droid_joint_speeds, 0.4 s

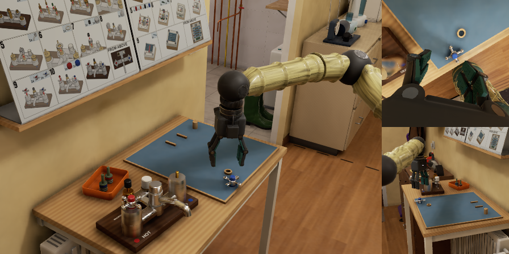R joints 124 53 68 105 110 91 -61, 706 -286 116, 1 0 -100, -94 -33 -1, 72. Torso joints 461. Base. Camera 577 797 781, 19 -87 -46, -97 -23 3

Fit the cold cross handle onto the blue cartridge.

[-0.04, 0.15, -0.07, 0.17, -0.11, -0.09, 0.02, 0.36, 0.000, 0.000, 0.000, 0.002]
